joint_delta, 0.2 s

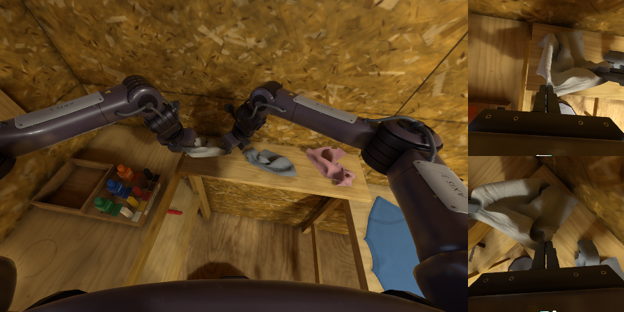R joints 78 20 -85 76 -64 -9 98, 588 19 1101, 22 34 -92, 69 -72 -10, 2. L joints 86 45 -91 98 -72 -15 133, 565 171 1127, 32 -8 -95, -14 -99 4, 2. Torso joints 930. Base. Head 0 52. Camera 134 1 1634, 62 0 -79, 0 -100 0

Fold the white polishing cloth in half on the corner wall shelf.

R507522548552465485610498 L525538532520486532474498 B500500500 E500500
